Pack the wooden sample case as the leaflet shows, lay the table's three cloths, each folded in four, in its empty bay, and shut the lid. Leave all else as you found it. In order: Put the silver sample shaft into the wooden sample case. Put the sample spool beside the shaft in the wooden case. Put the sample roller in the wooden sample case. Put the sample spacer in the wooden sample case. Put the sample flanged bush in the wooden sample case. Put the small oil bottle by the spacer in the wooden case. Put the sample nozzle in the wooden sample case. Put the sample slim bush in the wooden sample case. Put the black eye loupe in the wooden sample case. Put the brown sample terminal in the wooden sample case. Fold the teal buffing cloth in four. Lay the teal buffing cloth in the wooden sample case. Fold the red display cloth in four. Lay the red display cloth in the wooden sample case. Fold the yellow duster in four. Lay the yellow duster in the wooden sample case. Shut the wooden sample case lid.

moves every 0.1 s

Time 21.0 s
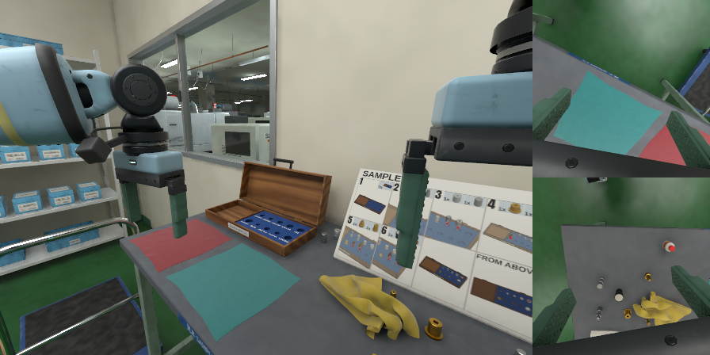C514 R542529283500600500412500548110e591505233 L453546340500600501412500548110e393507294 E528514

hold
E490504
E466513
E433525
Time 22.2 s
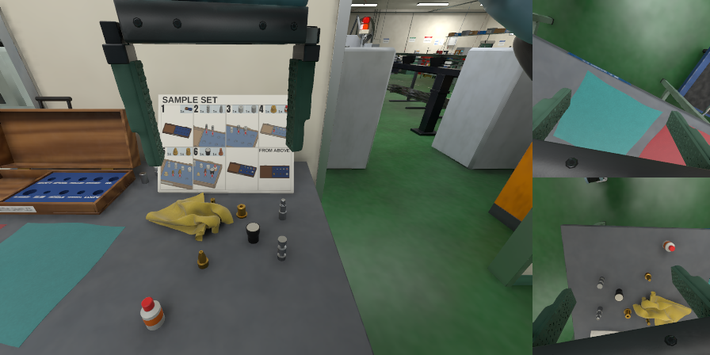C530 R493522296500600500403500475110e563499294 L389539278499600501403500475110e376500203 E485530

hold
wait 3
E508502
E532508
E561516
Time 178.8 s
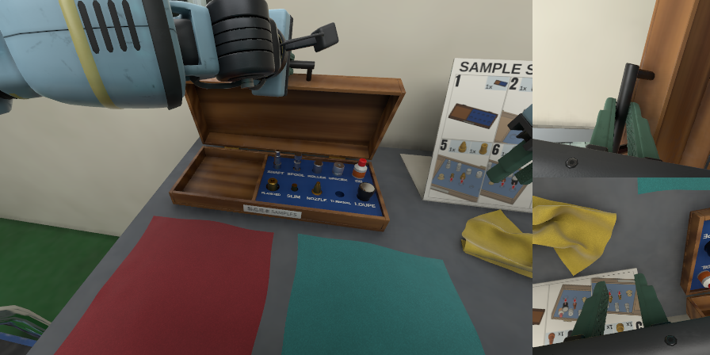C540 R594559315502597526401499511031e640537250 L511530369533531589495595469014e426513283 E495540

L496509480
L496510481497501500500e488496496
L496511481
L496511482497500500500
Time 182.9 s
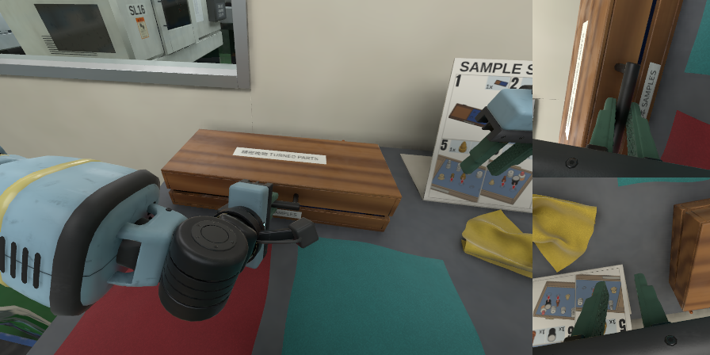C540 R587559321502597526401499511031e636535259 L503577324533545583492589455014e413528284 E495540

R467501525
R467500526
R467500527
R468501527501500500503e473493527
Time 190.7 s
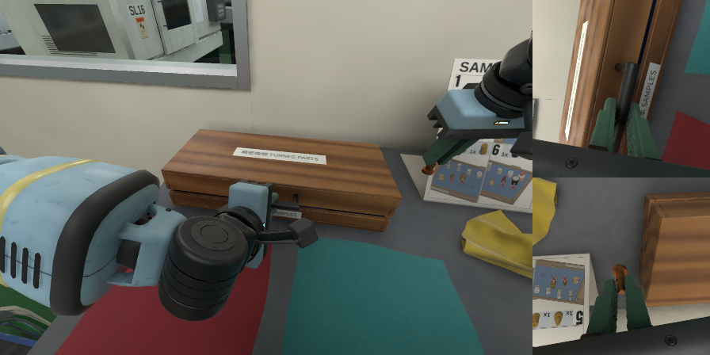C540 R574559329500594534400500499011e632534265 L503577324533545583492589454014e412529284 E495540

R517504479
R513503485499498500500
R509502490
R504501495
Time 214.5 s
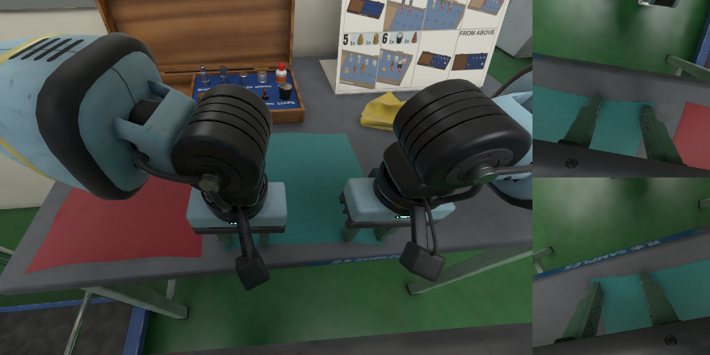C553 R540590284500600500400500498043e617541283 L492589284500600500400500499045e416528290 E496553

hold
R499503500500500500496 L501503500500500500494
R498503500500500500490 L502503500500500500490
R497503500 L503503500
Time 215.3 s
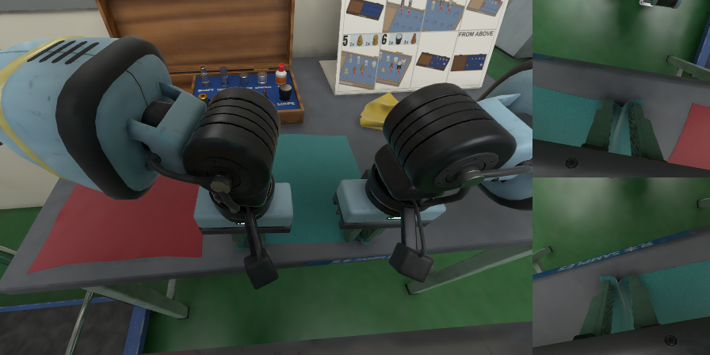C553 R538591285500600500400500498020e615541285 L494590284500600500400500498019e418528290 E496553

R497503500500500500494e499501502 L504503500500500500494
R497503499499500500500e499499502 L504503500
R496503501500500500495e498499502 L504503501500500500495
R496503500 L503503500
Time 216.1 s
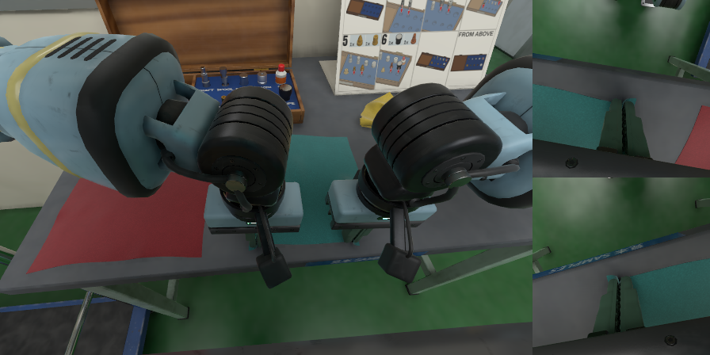C553 R536591285500600500400500498002e612541287 L497590284500600500400500498002e421527291 E496553

hold
hold
hold
R500499500 L501498500
R500493501 L501493500
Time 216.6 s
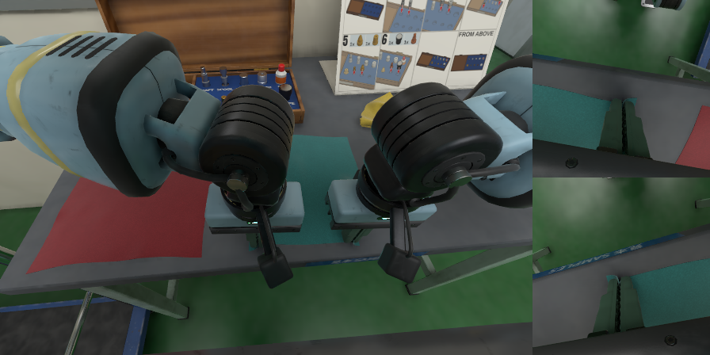C553 R536590284500600500400500498002e612541287 L497590284500600499400500498002e421527291 E496553

R500485503499500500500 L500485503
R499478505 L500478505
R499473510499500500500 L499473510499500500500
R500471514498500500500 L499472515498500500500
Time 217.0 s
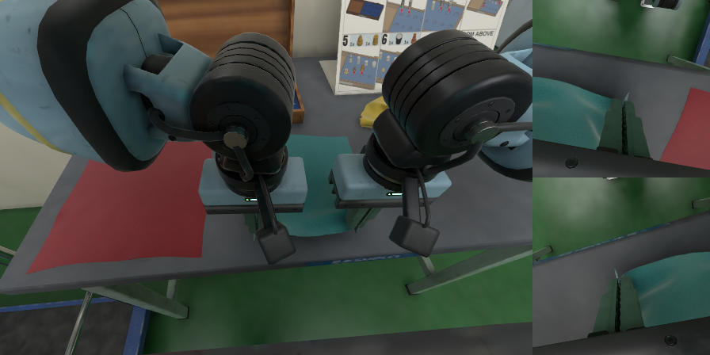C553 R535580288500600499400500498002e611537287 L497580287500600499400500498002e420524290 E496553

R500473518497500500500 L500473519497500500500
R500476522497500500500e494488502 L500475522497500500500
R500479525496500500500e495488502 L500478525497500500500
R499481527496500500500 L499482528496500500500
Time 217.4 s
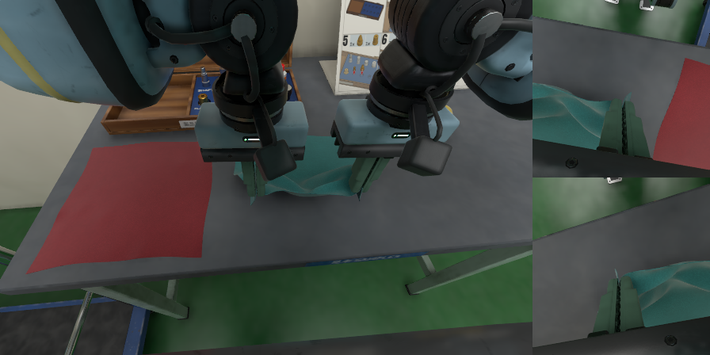C553 R535570297499600493400499498002e610531288 L497569297500600493400500498002e421520289 E496553

R499485529496500500500 L499485530496500500500
R499488531496500499500e488491506 L499488531496500500500
R500492532496500499500e489487505 L500492532496500500500
R499495533496500500500 L500496533496500500500
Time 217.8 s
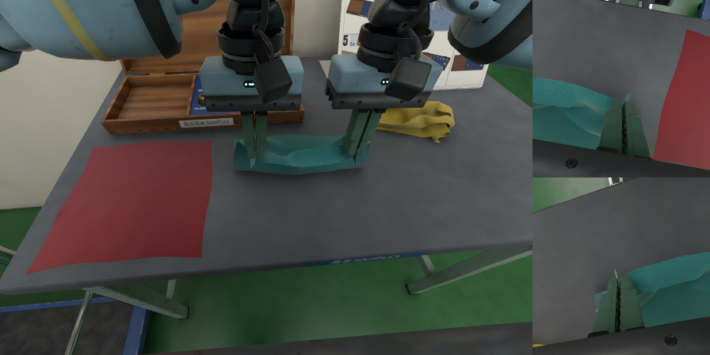C553 R535565311500599486400500498002e605528290 L496565311500599486400500498002e425521290 E496553

R499499533496500500500 L499500534496500500500
R499503533496500499500 L499504534496500500500
R499508532496500499500 L499507532497500500500
R500512531496500500500e483494507 L499511531497500500500
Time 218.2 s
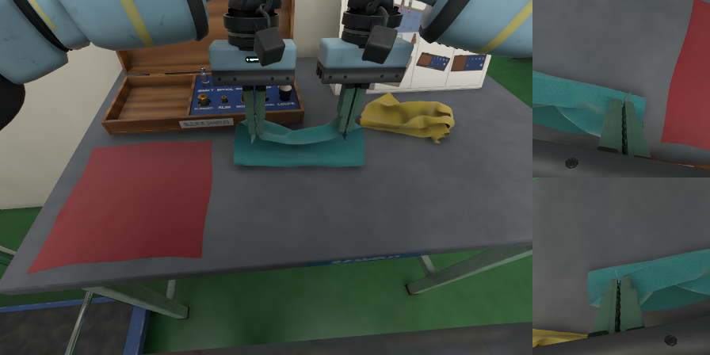C553 R535566323500598480400500498002e597529294 L496566323500598481400500498002e432524292 E496553

R500516529496500500500e483496506 L500516529497500500500
R499519526497500500500e484504506 L500520526497500500500
R499525522498500500500 L500524523498500500500
R500526519498500500500 L500527519498500500500
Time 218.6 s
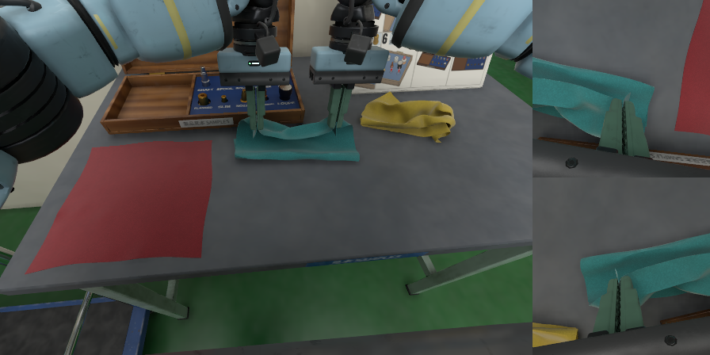C553 R535575336500597475400499498002e590529296 L496575335500597475400500498002e443529293 E496553

R500527512 L500527513
R500524508 L500524508
R499518504 L500518504500500500500
R499513501 L500513501
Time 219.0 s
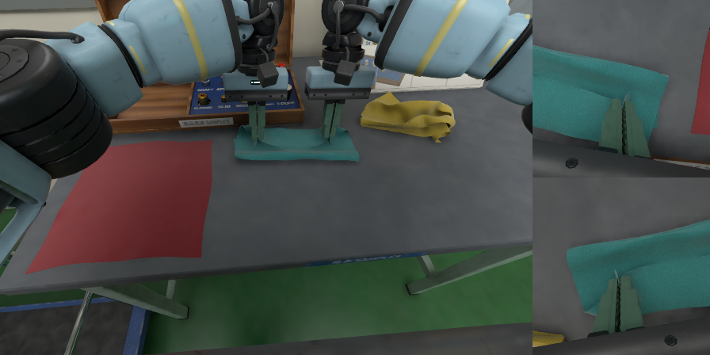C553 R534584339500597474400499498002e587534298 L496584338500597474400500498002e447534293 E496553

R500507500
L500502500
hold
hold
R500495499 L500496499
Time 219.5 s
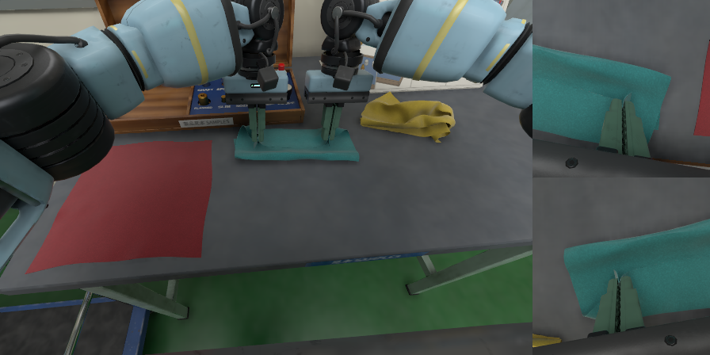C553 R534586339500597474400499498002e587535298 L496585338500597474400500498002e447535293 E496553

R500490497 L500491498501500500500
R500484496501500500500 L499484496
R500478494502500500500 L500478494502500500500
R500471492502500500500 L500471492
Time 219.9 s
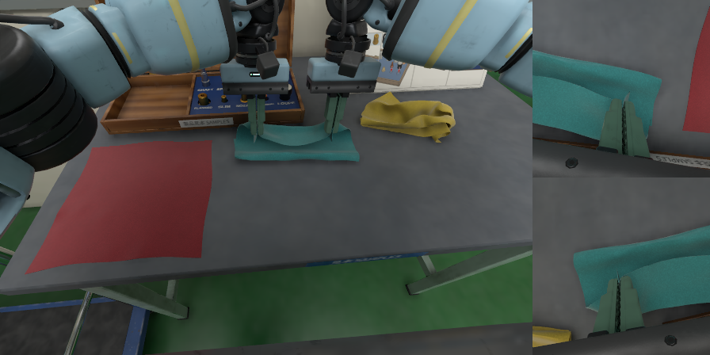C553 R534579337500597476400500498002e589532297 L496579337500597476400500498002e444532293 E496553

R500466491502501500500e505480496 L500467490502500500500
R500463490502500500500 L500464489503500500500
R500462489503500499500e505470492 L500462488503500500500e491476495
R500463487503500499500e506471491 L500463486502500500500e492476494
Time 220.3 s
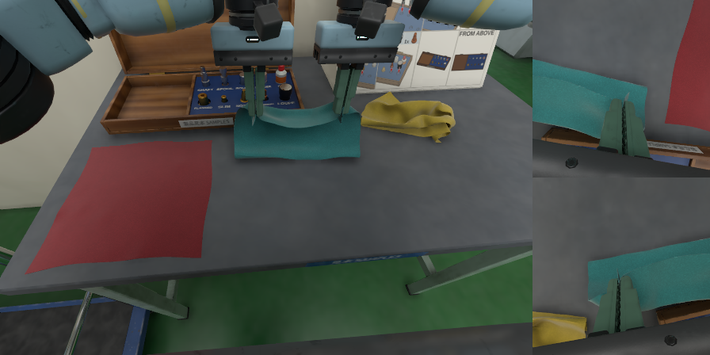C553 R534562332501598480400500498002e591522295 L496562332500598481400500498002e440523292 E496553

R500464484503500500500e507478491 L500465484502500500500e492478495
R501467481502500500500e509483491 L501467482503500500500e489475492
R501468479502500500500 L501469479503500500500e489473491
R501470476502500500500 L500470475502500500500e488477491
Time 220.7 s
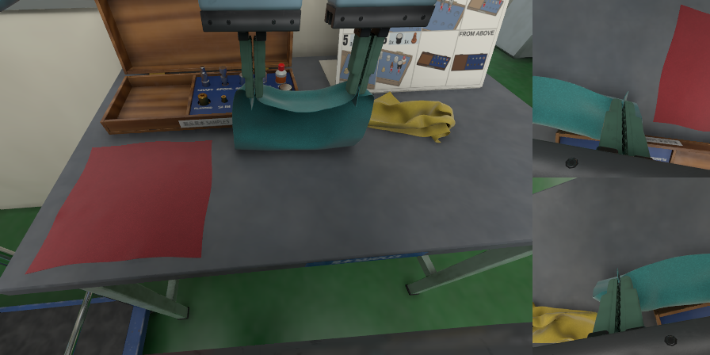C553 R535548324501599484400500498002e594514291 L496548323500599485400500498002e435512289 E496553

R501471473502500500500 L500472473502500500500e488480491
R501472472502500500500 L501473472502500500500
R501473471502500500500 L501473471502500500500
R501474471502500501500 L501474471
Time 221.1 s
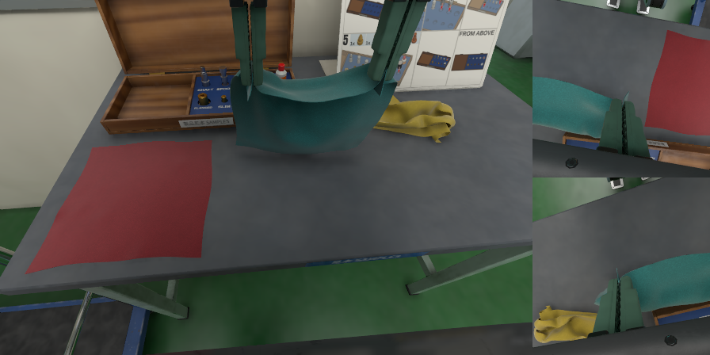C553 R535536311501599488400500498002e599507286 L496536311500599489400500498002e430504285 E496553

R500475473502500500500 L501475473501500500500
R501478477502500500500 L501479477502500500500
R500483481e504488491 L500483481
R500488486 L500488487501500500500
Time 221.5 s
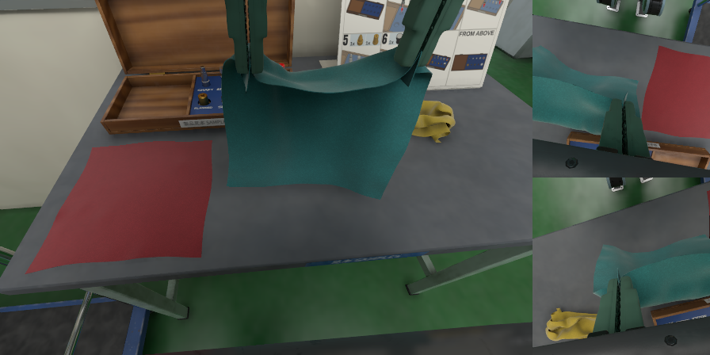C553 R535528302500600490400500498002e601502282 L496528301500600491400500498002e428498282 E496553

R500492491500500500500 L501492491
R500496496 L501496495
hold
hold
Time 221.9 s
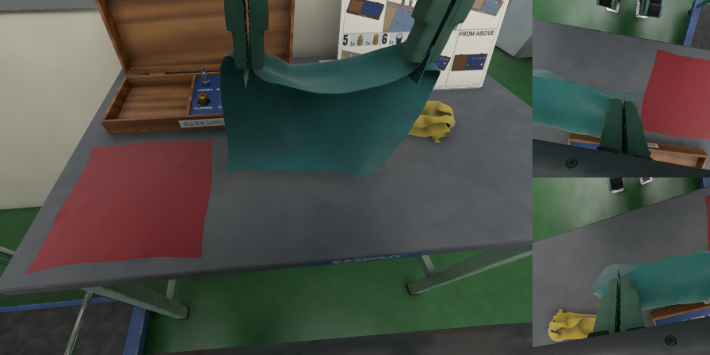C553 R535526300500600490400500498002e601501281 L497526300500600491400500498002e428497280 E496553

hold
hold
hold
hold
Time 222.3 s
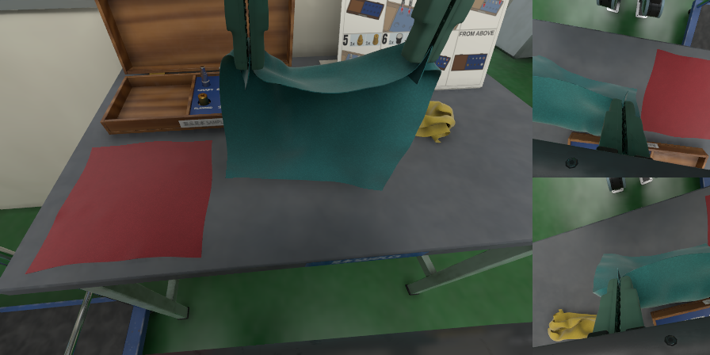C553 R535526300500600490400500498002e601501281 L497526300500600491400500498002e428497281 E496553

hold
hold
hold
hold
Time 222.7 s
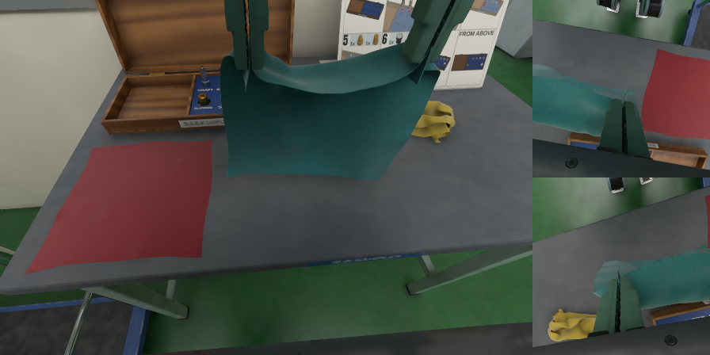C553 R535526300500600490400500498002e601501281 L497526300500600491400500498002e428497281 E496553

hold
hold
hold
hold
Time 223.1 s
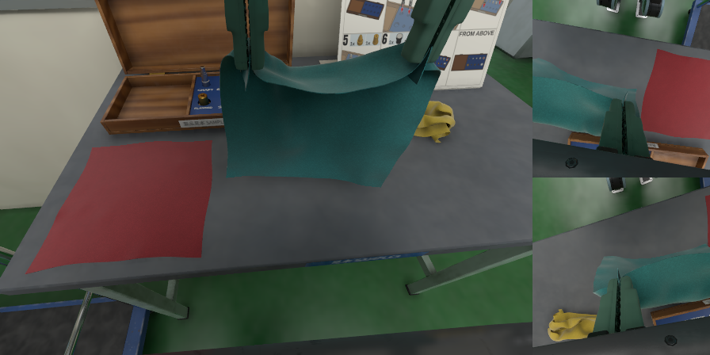C553 R535526300500600490400500498002e601501281 L497526300500600491400500498002e428497281 E496553

hold
hold
R500503501 L500503501
R500507502501500500500 L500507502
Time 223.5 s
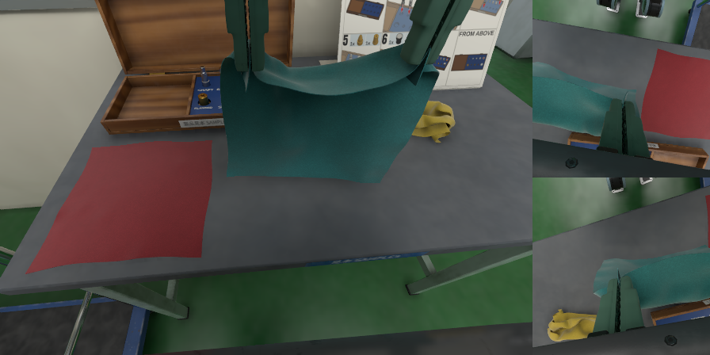C553 R535527300500600490400500498002e601501281 L497527300500600491400500498002e428497281 E496553

R500512504 L500512504
R500515506 L500515506
R500519508 L499519508
R500522511 L499522511
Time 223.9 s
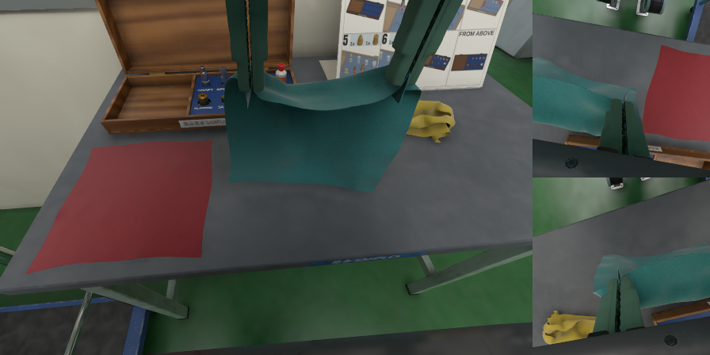C553 R535534303500600491400500498002e602505283 L496534303500600491400500498002e427501283 E496553

R500523516 L500523516
R500522519e499509505 L500521520
R499521521 L499520522
R499519522 L499520522
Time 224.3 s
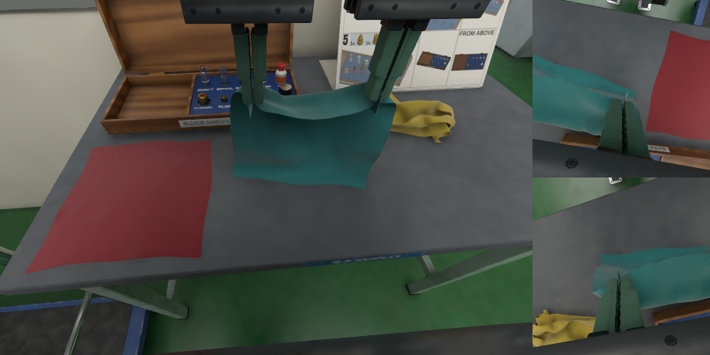C553 R535542310500600491400500498002e602509285 L496542310500600491400500498002e428506286 E496553

R499519523 L499520522
R500520523 L500519522
R499520522 L500519522
R499520522 L499520522
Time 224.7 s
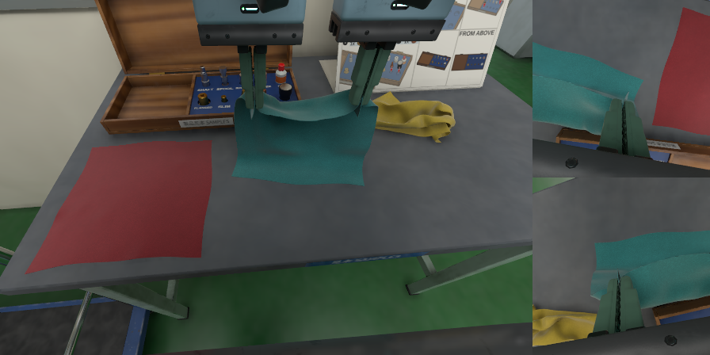C553 R535552321500600491400500498002e599514289 L496552321500600491400500498002e430512288 E496553

R500519522 L499520522
R500519522e494507505 L499519523
R499520522 L500519522
R499520521 L500520520501500500500
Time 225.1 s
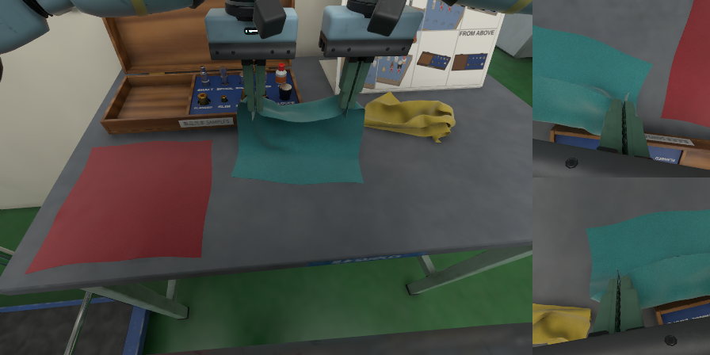C553 R534560331500600491400500498002e596518292 L496560330500600491400500498002e434517290 E496553

R499522516502500500500 L500522516502500500500
R500523510503500500500 L500523511503500500500
R500525502505500500500 L500525503504500500500
R500525497506500500500 L500526496505500500500
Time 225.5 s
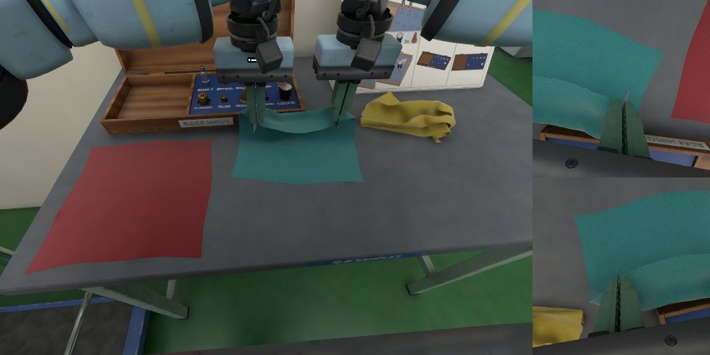C553 R534570334500600496400500498002e596523293 L496571334500600496400500498002e434522291 E496553

R500524490505500500500 L500524490505500500500
R501522485503500501500 L500521485504500499500
R501519481e512505495 L500518480e487502500
R501515479 L500516478500500500500
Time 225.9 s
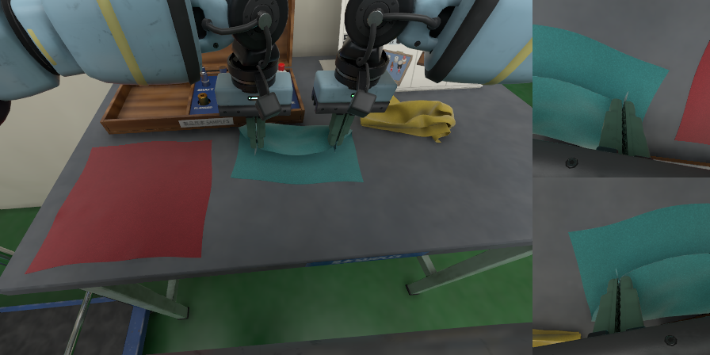C553 R535580327500600500400500498002e601526291 L496580327500600500400500498002e428525292 E496553

R500511480 L500512480
R501510483 L501509483
R501507488 L501507488
R500504492 L500505492
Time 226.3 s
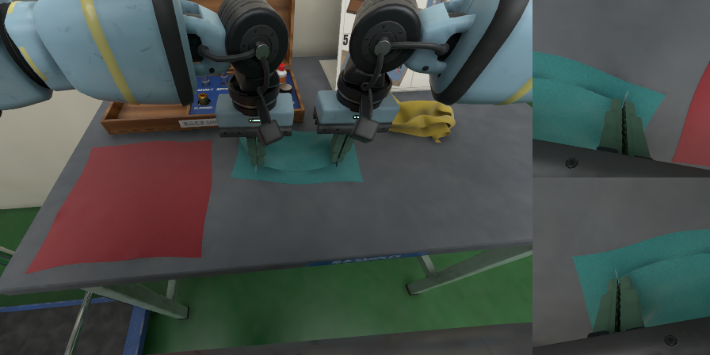C553 R535583321500600500400500498002e605528290 L496583321500600500400500498002e425526291 E496553

R500502496 L500502496
R500501499
hold
hold
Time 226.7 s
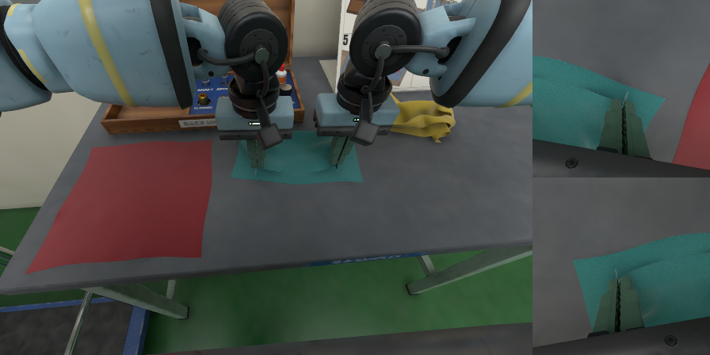C553 R535583320500600500400500498002e605528290 L496584320500600500400500498002e425526291 E496553

R500501499500501500500 L500500500500501500500
R500501497500502499500 L500501499
R500502495501503499500 L500502498500502500500
R500503494501503500500 L501503498500504500500
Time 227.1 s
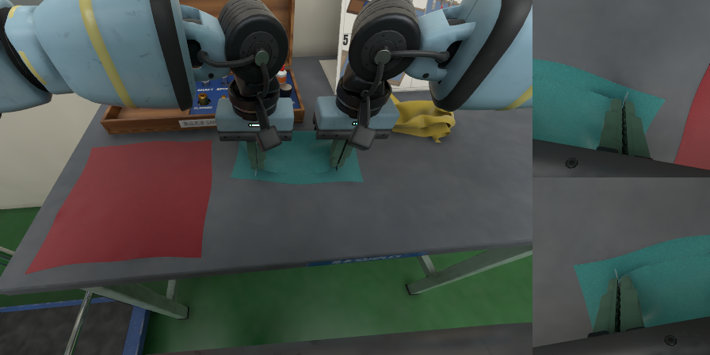C553 R535584319500600501400500501002e605528290 L496584319500600500400500501002e425526291 E496553

R501503494500504500500 L501503498500504500500
R501503494499504500500 L501503498500504500500
R500503495500503500500 L500502499500503500500
R500502497500502500500 L500501499500502500500
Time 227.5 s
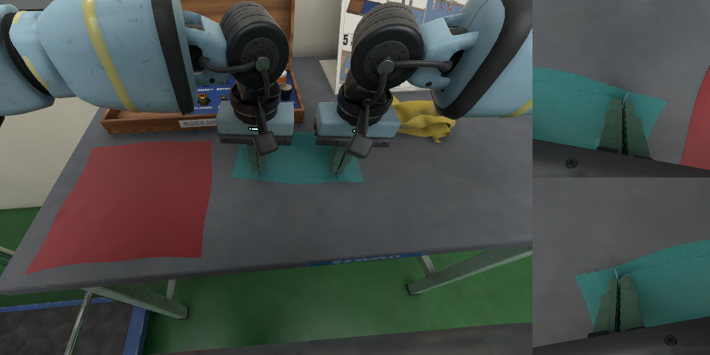C553 R535585316500600500400500506002e606529289 L497585319500600500400500506002e425527292 E496553

hold
R500500499
hold
R500500500
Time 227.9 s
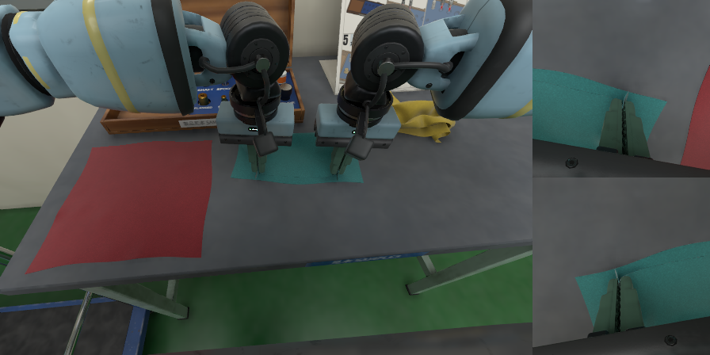C553 R535586316500600500400500507002e606529289 L497585318500600500400500506002e425527292 E496553

R501500500500500500513 L500500500500500500513
R503500500 L497500500
R506500500500500500526 L494500500500500500526
R507500500 L493500501
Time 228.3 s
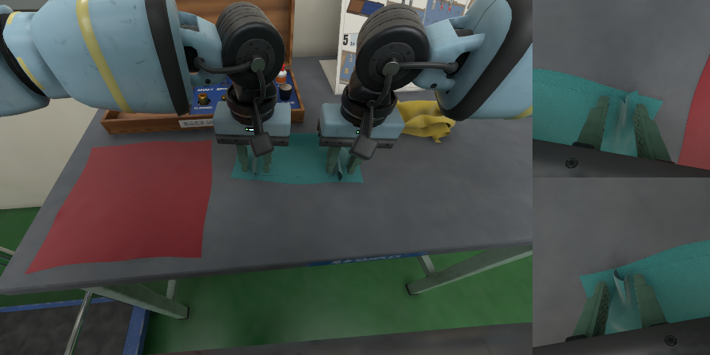C553 R536586316500600500400500507029e607529288 L495585318500600500400500506029e424527291 E496553

R507500500500500500516 L493500501500500500516
R507500500 L493500501
R507500499500500500516 L493500500500500501516
R507500499 L493500500
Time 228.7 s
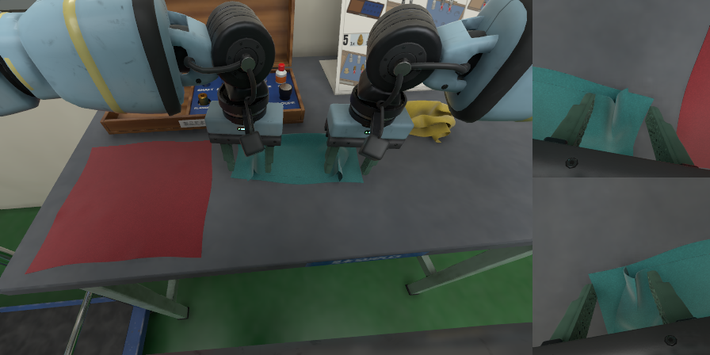C553 R539586316500600500400500507059e610529287 L492585319500600500400500506059e421527291 E496553

R506500499 L494500500500500500500
R504500500 L496500501
hold
L500500500
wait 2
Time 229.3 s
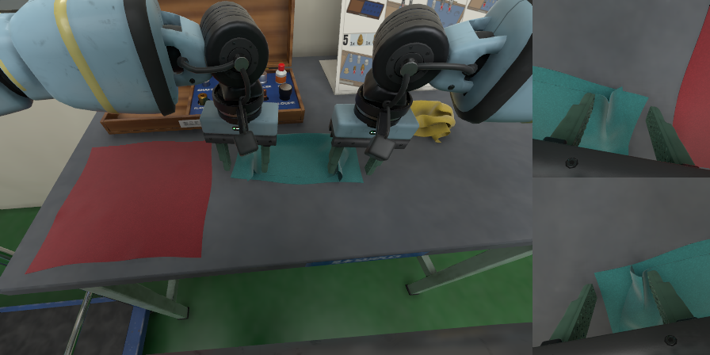C553 R541586316500600500400500507060e611529286 L491585319500600500400500506060e420527291 E496553

R500498500 L500495500
R500495500 L500489500
R500492500e500493500 L500481500
R500490500 L498476499
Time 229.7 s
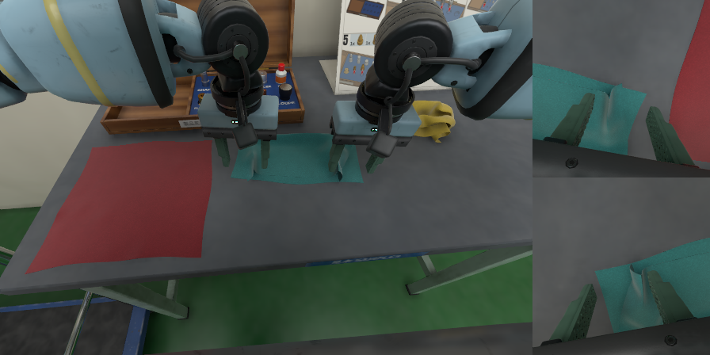C553 R541584316500600500400500507060e611528286 L491581319500600500400500506060e420525290 E496553

R500487500 L490475496
R499485500 L480479493500499500496
R498483501 L469484490500497500500
R497484501500500500497 L461490486500497500497
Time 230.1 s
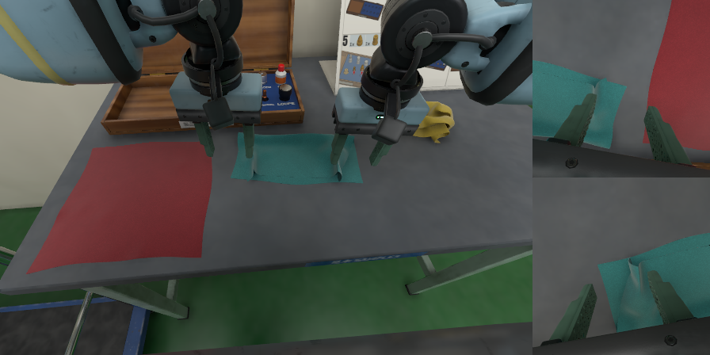C553 R541578316500600500400500507060e611526286 L483572316500600500400500504056e412521287 E496553

R496485503501500500500 L457493485500497500500e460495481
R495486505502500499494 L457494485499497500497e461496479
R493486506502500499500 L457494484499497500500e461500477
R491487507503500500494 L457494484500497500500e462502475
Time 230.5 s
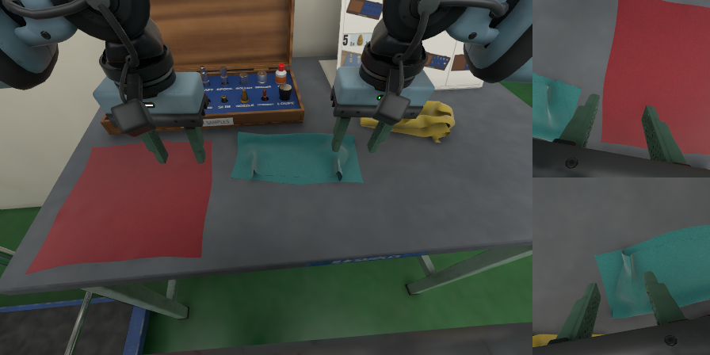C553 R539572317501600502400501506051e608522287 L467569310500600500400500501050e394520278 E496553

R490489508503500500500 L458495485500497501500e466500474
R489490508503500500497 L461494486499497501496
R491492507503500500500 L466494488499498500500
R493494506503500500500 L472496490500498500500
